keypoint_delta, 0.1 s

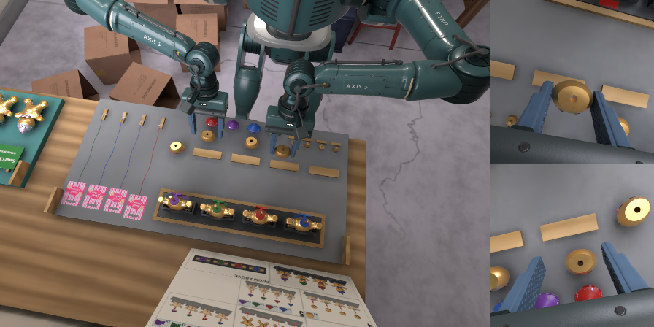R -103 663 347, -6 93 -37, -99 1 16, 66. L 103 639 279, -6 93 -37, -99 0 16, 44. Base. Camera 746, 0 94 35, 100 -1 0

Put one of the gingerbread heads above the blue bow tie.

R498504511501500500501500500 L515483456510500497491500500
